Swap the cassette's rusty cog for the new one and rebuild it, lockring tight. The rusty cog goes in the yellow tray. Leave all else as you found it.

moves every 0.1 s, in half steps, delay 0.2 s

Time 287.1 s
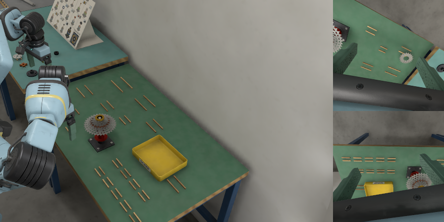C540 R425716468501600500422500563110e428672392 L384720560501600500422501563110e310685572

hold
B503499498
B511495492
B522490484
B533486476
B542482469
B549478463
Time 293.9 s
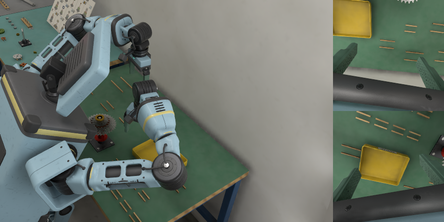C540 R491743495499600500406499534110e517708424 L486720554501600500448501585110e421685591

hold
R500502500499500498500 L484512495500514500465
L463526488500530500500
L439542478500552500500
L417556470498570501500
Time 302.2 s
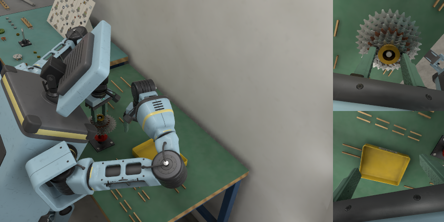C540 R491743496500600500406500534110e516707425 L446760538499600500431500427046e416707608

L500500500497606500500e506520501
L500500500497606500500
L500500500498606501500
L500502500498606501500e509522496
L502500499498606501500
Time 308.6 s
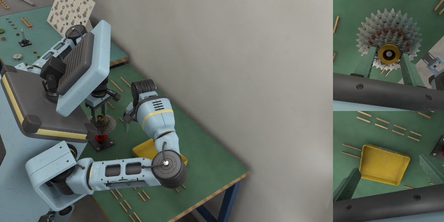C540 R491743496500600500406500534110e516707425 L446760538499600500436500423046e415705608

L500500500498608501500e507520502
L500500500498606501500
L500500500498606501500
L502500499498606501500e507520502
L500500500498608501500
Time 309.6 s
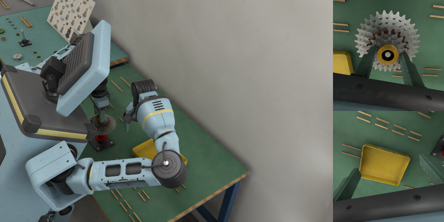C540 R491743496500600500406500534110e516707425 L446760538500600501458499591046e419716608

L500500500500514500500
L500502500500500500500
L500500500500456500500e497488502
L500500500502412499500
L498500501502394499500e490474503
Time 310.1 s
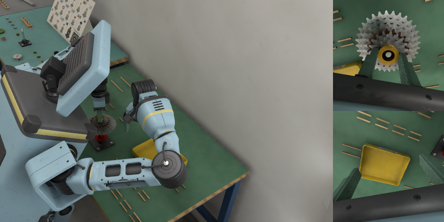C540 R491743496500600500406500534110e516707425 L446760538500600500477500597038e419719608

L500500503503390500500
L500502503503390500500
L500502503503390500500e493474498
L500500503503390500500
L500502503503390500500
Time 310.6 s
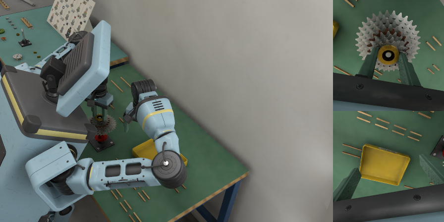C540 R491743495500600500406500534110e516707425 L446760538500600500406500533038e417713608

L500502503503388500500e490470497
L500502503503388500500
L498502504503390500500
L498502504503390500500
L497502502504390502500e491468494
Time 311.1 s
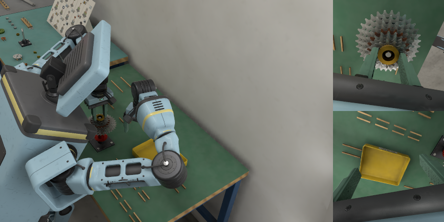C540 R491743495500600500406500534110e516707425 L446760537500600499424500435038e415705608

L497502502504390502500
L497502502504390499500
L497502502504390499500
L497502502506390501500e493466488
L497502502504390502500
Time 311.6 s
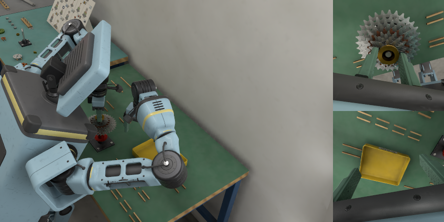C540 R491743496500600500406500534110e516707425 L446760537500600499518499402038e412699607

L497502502504390502500
L498502501504390502500e492464483
L500502503504390502500
L500502503504398502500
L500502503504436502500
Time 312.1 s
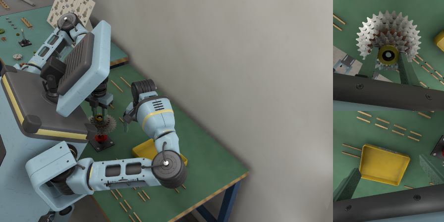C540 R491743496500600500406500534110e516707425 L446760537501600499594499466038e409690604

L500502503502476503500
hold
hold
L500500500500500500500
hold
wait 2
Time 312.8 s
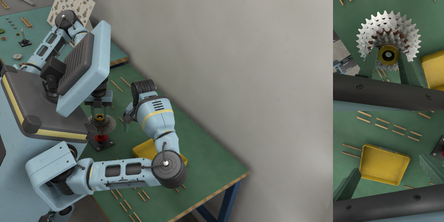C540 R491743496500600500406500534110e516707425 L446760537501600499600499505038e408686602

L501500502501504502510
L500502503501514502509
L498502501500552503500
L499500498498590501500e518550521
L500500500498604501500
L500500500498606501500
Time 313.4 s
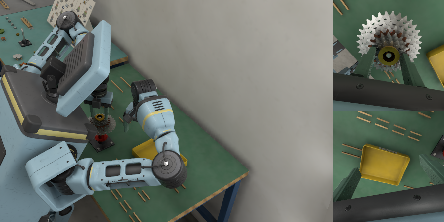C540 R491743496500600500406500534110e516707425 L446760538499600500597500478047e409688603

L500500500498608501500
L500500500498608501500e509528508
L500500500497608500500
L500500500497608500500e508524504
L500500500498608501500
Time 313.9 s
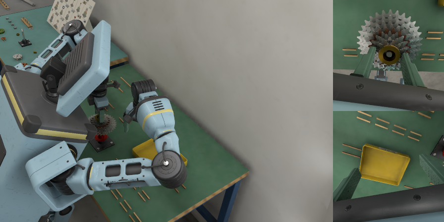C540 R491743496500600500406500534110e516707425 L446760538499600500533500406047e413699606

L500500500498608501500
L500502500498606501500e506514501
L500500500498604501500e503506500
L499500498498604501500
L500500500497606500500e507524502
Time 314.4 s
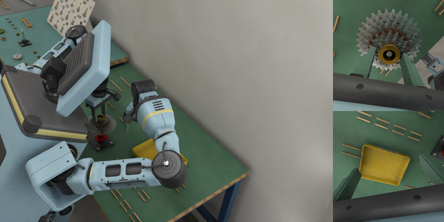C540 R491743496500600500406500534110e516708425 L446760538499600500437500422047e415706608

L500500500497608500500
L500500500498608501500e507520502
L500500500498608501500
L502500499498608501500
L500502500498608501500e509524498
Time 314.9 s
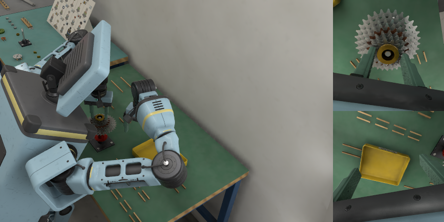C540 R491743496500600500406500534110e516707425 L446760538500600500401499512047e417711608

L500500500498608501500
L500500500498608501500e506520501
L499500498498608501500
L500500500498608501500
L500500500498602501500e506518498
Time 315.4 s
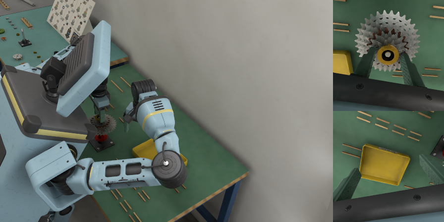C540 R491743496500600500406500534110e516708425 L446760538500600500458499591047e419718608

L500500500500572500500
L500500500500536500479e497492502
L500500500500514500500e494482502
L500500500500502500500e493472500
L500500500500462500500e488468504
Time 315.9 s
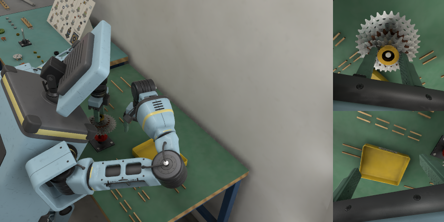C540 R491742496500600500406500534110e516707425 L446760538500600500523500597038e420721608

L500500500502416499500
L501500502502394499500e490470500
L501500502502390499500
L501500502503388500500
L500500503503388500500e492472496
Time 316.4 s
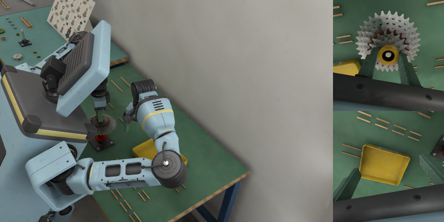C540 R491742496500600500406500534110e516707425 L446760538500600500463500593038e418713608

L500498503504390499500
L500498503504390499500
L500498503503392500500
L500498503503394500500
L498498504503394500500
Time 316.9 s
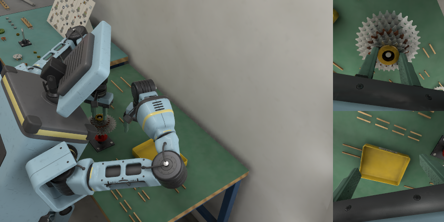C540 R491743495500600500406500534110e516708425 L446760537500600500401500515038e415707608

L498498504503392500500
L498498504503390500500
L498498504503388500500e490468493
L498498504503390500500
L498498504506390501500
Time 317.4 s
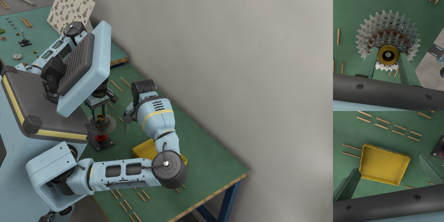C540 R491743495500600500406500534110e516708425 L446760537500600499435499424038e413702607

L498498504506390501500e492464486
L497496502504390499500
L497496502504390499500
L497496502504390502500
L497496502504390502500e490462483
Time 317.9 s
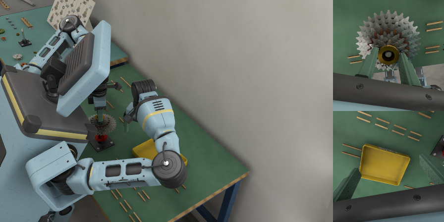C540 R491743496500600500406500534110e516707425 L446760537501600499533499406037e410693605

L497496502504390502500
L498496501504388502500
L500496503503392500500e488462477
L500500503503428500500
L498500501500472500500
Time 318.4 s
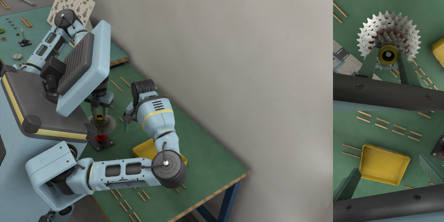C540 R491743496500600500406500534110e516707425 L446759538500600500598500482037e407684601

hold
L501500502500500500500
L501498502
L501486502e499506506
L502468503500504500500e497514512
